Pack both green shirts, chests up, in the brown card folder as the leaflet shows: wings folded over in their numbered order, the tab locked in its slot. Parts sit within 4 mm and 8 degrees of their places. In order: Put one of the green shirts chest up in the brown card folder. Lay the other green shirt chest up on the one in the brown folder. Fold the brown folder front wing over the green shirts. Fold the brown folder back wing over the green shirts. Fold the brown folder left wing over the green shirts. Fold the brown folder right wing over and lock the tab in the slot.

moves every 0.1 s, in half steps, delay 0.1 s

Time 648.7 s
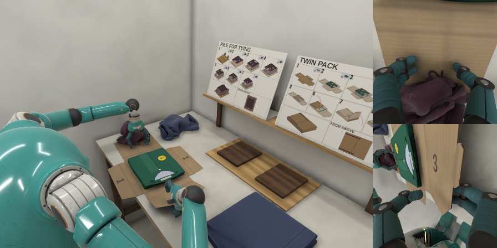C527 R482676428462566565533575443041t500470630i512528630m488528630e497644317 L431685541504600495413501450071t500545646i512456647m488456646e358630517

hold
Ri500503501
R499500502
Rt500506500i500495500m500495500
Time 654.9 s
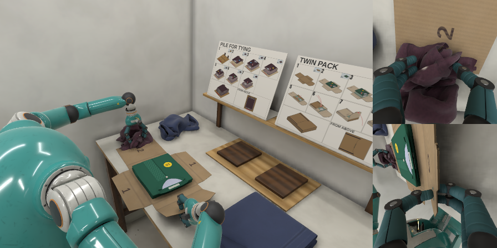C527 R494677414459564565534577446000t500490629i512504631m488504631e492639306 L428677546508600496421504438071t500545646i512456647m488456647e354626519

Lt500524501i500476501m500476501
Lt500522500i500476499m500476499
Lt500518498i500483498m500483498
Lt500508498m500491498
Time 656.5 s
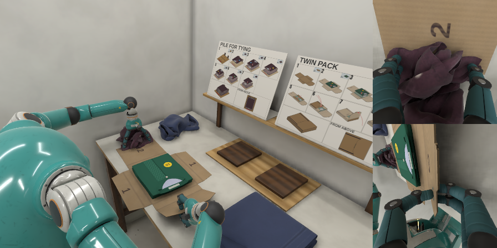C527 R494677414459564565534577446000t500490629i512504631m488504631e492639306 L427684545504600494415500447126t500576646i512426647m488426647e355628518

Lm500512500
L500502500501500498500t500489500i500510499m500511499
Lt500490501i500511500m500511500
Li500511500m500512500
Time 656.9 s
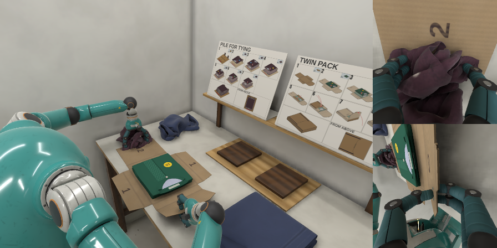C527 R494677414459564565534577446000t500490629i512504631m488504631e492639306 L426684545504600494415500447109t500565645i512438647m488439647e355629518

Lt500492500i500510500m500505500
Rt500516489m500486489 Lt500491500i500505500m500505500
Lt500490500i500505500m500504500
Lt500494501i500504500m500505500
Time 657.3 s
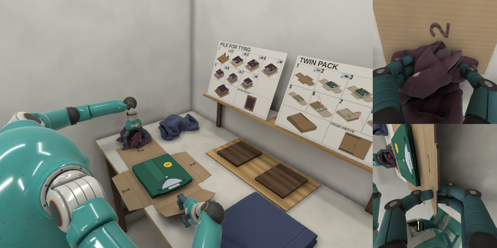C527 R494677414459564565534577446000t500490629i512504631m488504631e492639306 L426684545504600494415500447091t500557645i512449647m488449646e355629518

Lt500485501i500515500m500515500
Lt500472499i500525498m500524498
Lt500466496i500528497m500527497
Lt500469494i500524496m500524496
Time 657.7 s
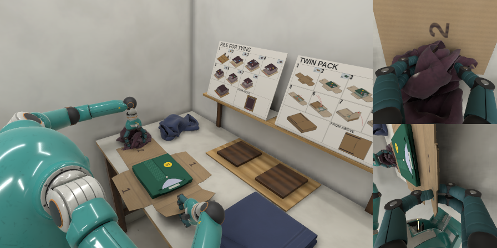C527 R494677414459564565534577446000t500490630i512504631m488504631e492639306 L426684545504600494415500447060t500541646i512465646m488464646e355629518

L501504502t500471491i500525494m500525494
Lt500476491i500523494m500524494
Lt500480492i500520494m500521494
Lt500484494i500516495m500518495
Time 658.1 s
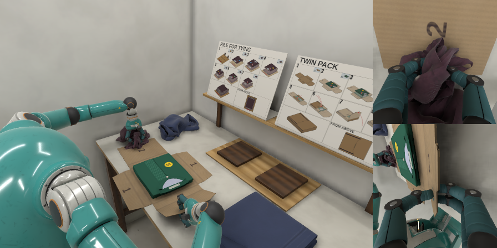C527 R494677414459564565534577446000t500490630i512504631m488504631e492639305 L427684545504600494415501447012t500516640i512488642m488486643e355629518

Lt500483494i500516495m500517495
Lm500517494
Lt500482492i500516494m500518493
Lt500480491i500517493m500519492
hold
L498498499i500518493m500519492
L498490501i500518492
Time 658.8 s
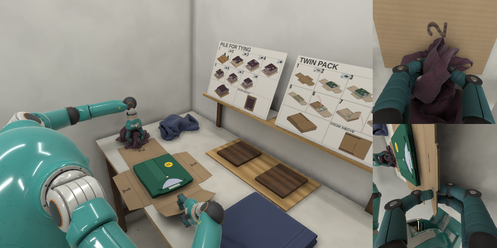C527 R494677414459564565534577446000t500490630i512504631m488504631e492639306 L427684545505600495415501447009t500516642i512490644m488488645e355629518

L496478505t500479491m500519492
L495462511t500478490m500519491
L493452519m500519491e503482505
L488450528i500518491m500520491
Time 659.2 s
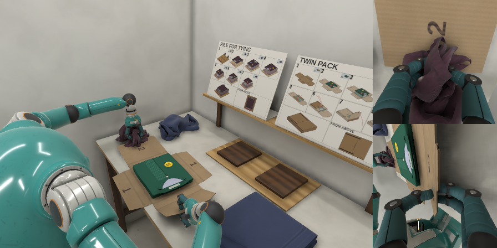C527 R494677414459564565534577446000t500490630i512504631m488504631e492639306 L426678546505600494415501447009t500516643i512491645m488489645e354626519

L488462526i500519491
L491480518
Lt500477489
Lm500520490
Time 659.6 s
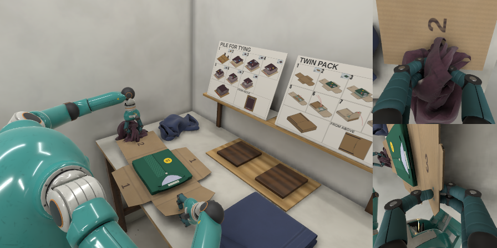C527 R493677414459563565534577446000t500489630i512505632m488505632e492639306 L425672549505600494415501447009t500516643i512491645m488490646e355623520

hold
Li500519491
hold
hold
Lt500476488
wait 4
L495500509502498501500
L493506510502496501500
L493508510502494501500
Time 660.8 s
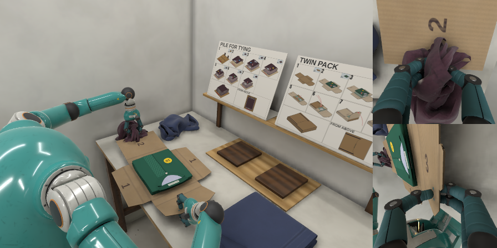C527 R493677414459563565534577446000t500489630i512505632m488505632e492639306 L425672549505600494416501446009t500516643i512491645m488490646e355623520

L492508512501492502500
L492508512501492502500
L492508512502494501500
L492508512502494501500
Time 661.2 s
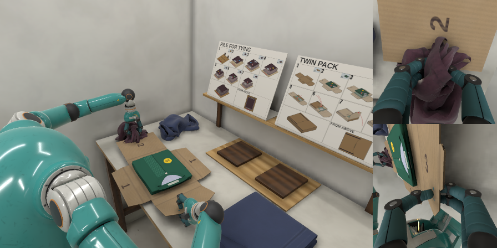C527 R493677414459563565534577446000t500489630i512505632m488505632e492639306 L424675550505600493418500442009t500516643i512491645m488490646e355624519

Ri500485489m500485487 L492506514504492501500
L489508516504492501500
L489508516502492501500
L489506518501492502500
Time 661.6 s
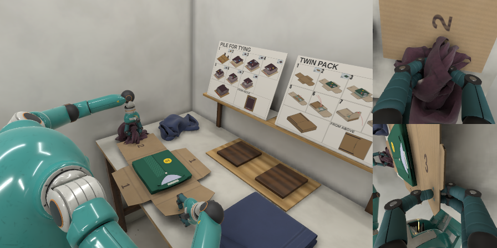C527 R493677415459563565534577446000t500489631i512505632m488505632e492639306 L424677551506600494421501439009t500517643i512492645m488490646e354625519

L489506518501492502500
L489506518504492501500
L488506520504492501500
L488504521504492501500
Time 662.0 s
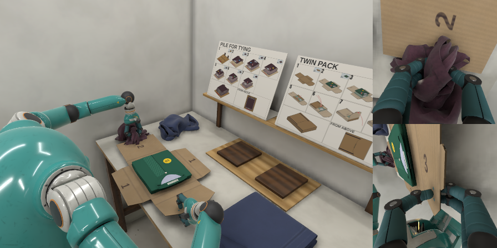C527 R493677415459563565534577447000t500489631i512505632m488505632e492639306 L423679552506600494424501435008t500517643i512492645m488490646e354626519

L488504521504492501500
L486504521504492501500
L485502523503492503500
Rt500518486m500486489 L485502525503492503500i500518491
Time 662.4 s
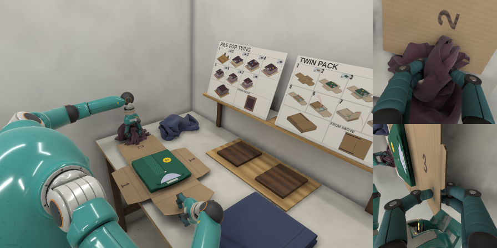C527 R493677415459563566534578447000t500488631i512505633m488505632e492639306 L423680553507600494427501432008t500517643i512492645m488490646e354626519

R500500500500500500500 L501498498500502500500
hold
R504498495 L498498501m500520490
hold
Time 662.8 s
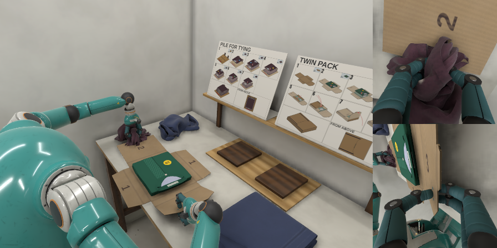C527 R492677416458563566534578447000t500489631i512504632m488504631e492640307 L423680553507600493426500432008t500517643i512492645m488490646e354627519

hold
hold
hold
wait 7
R507498491 L492500514
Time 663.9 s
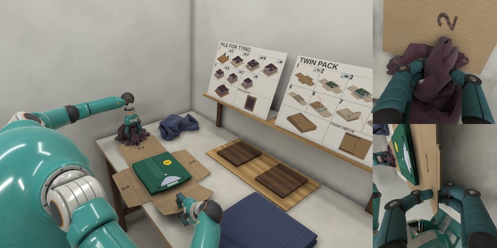C527 R492677415458563566534578447000t500489631i512504632m488504631e492640306 L423680552507600493426500432008t500517643i512492645m488490646e354627519

R508498488 L488502521
R508500488 L485504525
R510500486 L482502526
R511500484 L482502528504498501500
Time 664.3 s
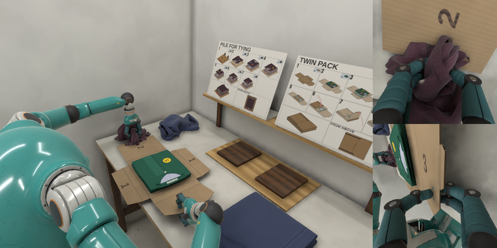C527 R493677415458562566533578448000t500488631i512504633m488504632e492640306 L422681554507599492426500433008t500517643i512493645m488490646e355627519

R511500482 L479500529i500518491
R512500480 L479498531m500520490
R514500481 L479498531
R513498485 L482498526
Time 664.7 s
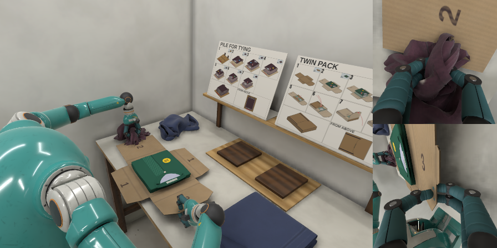C527 R493677414458562566533578448000t500489631i512505634m488505633e491639305 L421682557507599492426500432008t500517643i512493645m488491646e354626519

R511500484 L480498527t500475488
R511500484
Li500518491
Lm500520490
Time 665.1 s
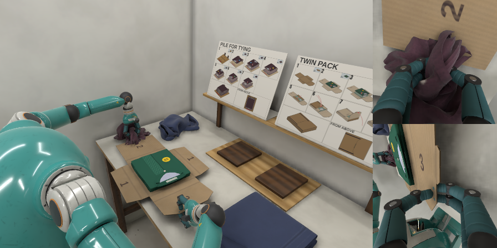C527 R494677413458562566534578448000t500488631i512505634m488505633e491639305 L420682558507599492426500433007t500517643i512494645m488491646e355626519

R510498486
hold
hold
hold
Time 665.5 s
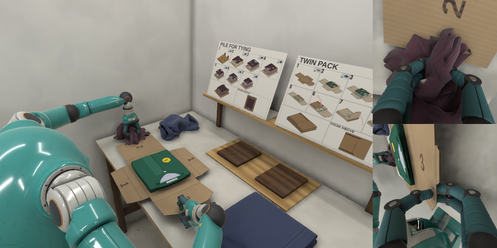C527 R494677413458562566534578448000t500488631i512505634m488505633e491639305 L420682559507599492426500433007t500517644i512494645m488491646e354626519

hold
hold
hold
hold
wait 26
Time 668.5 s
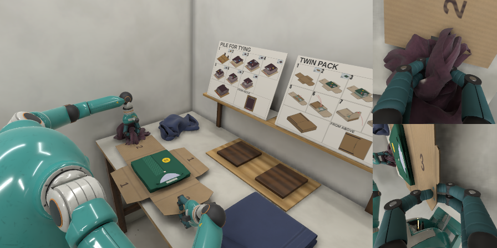C527 R494677413458562566534578448000t500489631i512505634m488505633e491639305 L420682559507599493426500433007t500517644i512494645m488491646e354626519

hold
hold
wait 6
L496496499504494501500
L504496485504490501500
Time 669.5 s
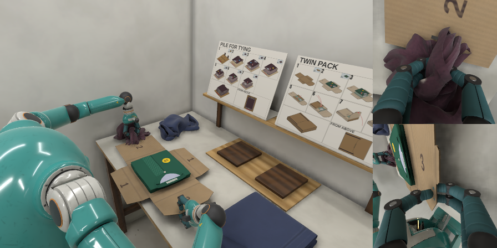C527 R494677413458562566534578447000t500489631i512505634m488505633e491639305 L420682558507599493427500432007t500517644i512494645m488492646e354626519

L509496477503488503500
L512498474503488503500
L515498471502488501500
L518500468500488500500m500520490
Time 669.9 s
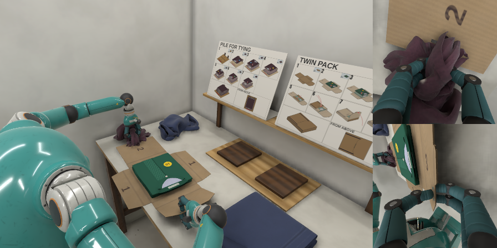C527 R495677412458563566534578447000t500490630i512504632m488504632e491639304 L422681554506600496432501427007t500517644i512494645m488491646e353627519

L518500466500490500500
Rt500513491i500489492m500490493 L518500466500490500500
Rt500504498i500496498m500496498 L513500477t500475488
R499498502t500499500i500500501m500501500 Li500519490
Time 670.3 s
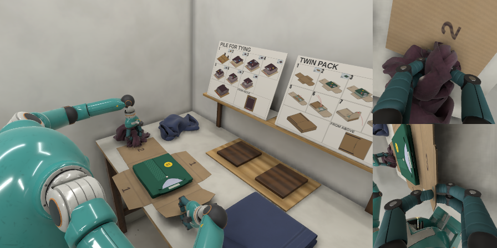C527 R495677411458563566533578447000t500490629i512505632m488505631e491638304 L425681547507600498438502421006t500516643i512493645m488492646e353628518

R499494502t500497500i500502500m500502500
R499492502t500496500i500503500m500503500
R500490500t500495500i500504499m500504500 Lt500475487
R501488496t500489501i500514498m500513499
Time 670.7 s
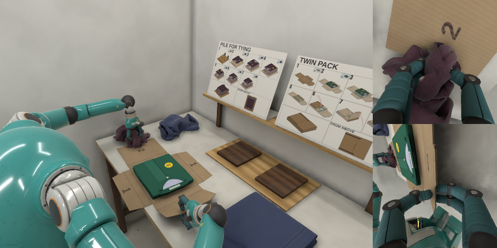C527 R495676411458563566534578447003t500487629i512507632m488507632e491638304 L426681546507600497439502421006t500516644i512493645m488491646e353628518

R503486488t500491500m500513499
R503482482t500495500
R505480474m500505500
R507478469t500501500
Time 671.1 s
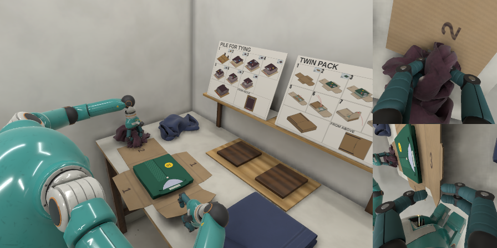C527 R496672408459563566534578447024t500478629i512519631m488519631e491635302 L426681546507600497439502421006t500515644i512493645m488491646e353628518

R507472467
R506468471
R504480485
R501494496
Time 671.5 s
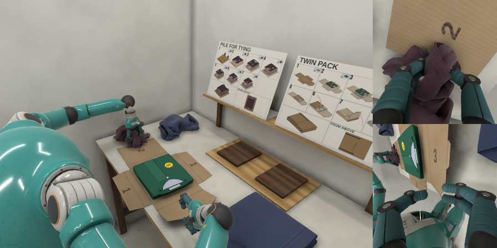C527 R497666402459563566534578447024t500479629i512520631m488520631e488631297 L426681546507600497439502421006t500515644i512493645m488491646e353628518

hold
hold
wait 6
R485472531498506499500
R467448563498510499500
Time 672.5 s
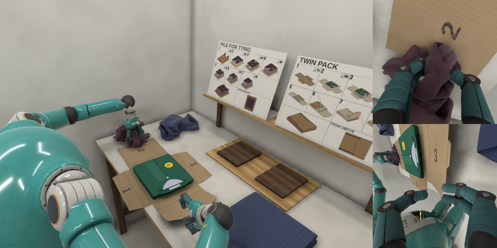C527 R497666402458563565534578447024t500479630i512520631m488520631e488631297 L426681546507600497439502421006t500515644i512493645m488491646e353628518

R457448579498512499500
R454460587498514499500
R453470591498514499500
R451478592498514499500
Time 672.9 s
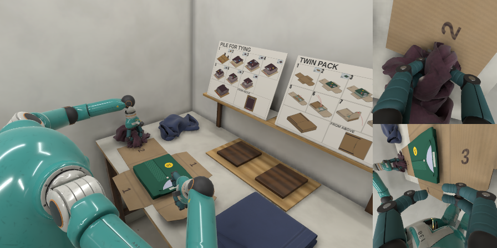C527 R487656420466565568529576441024t500479630i512520631m488520631e498623305 L426681546507600497439502421006t500515644i512493645m488491646e353628518

R451484592496516499500
R450488594496516499500
R448492595498516499500
R448494595498516499500
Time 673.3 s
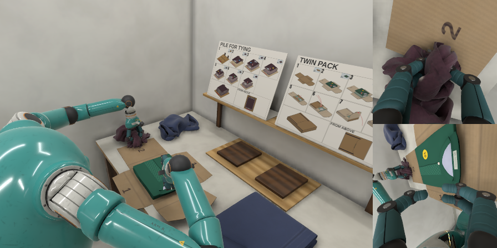C527 R477653441474568569522574436024t500479630i512520631m488520631e510626326 L426681546507600497439502421006t500515644i512493645m488491646e353628518

R448498593496514499500
R451502592496514499500
R451506592496516499500
R451508592496516499500
